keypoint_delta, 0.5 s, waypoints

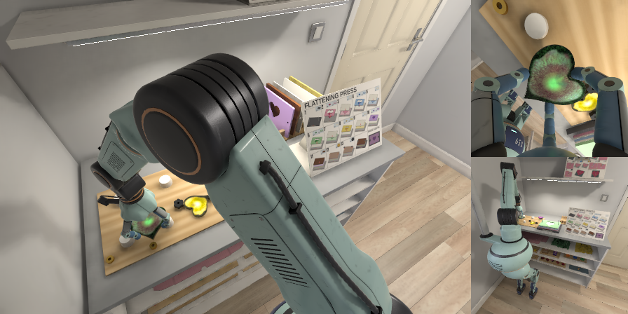R -258 612 313, -1 100 0, 55 1 84, 72, tips 0 -43 146, 39 23 146, -38 22 146. Base. Head -27 46. Camera 1561, 0 72 69, 100 0 0

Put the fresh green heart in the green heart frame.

R499500500510500512493500487t500506499i492496498m507496498 B504485500 E500501
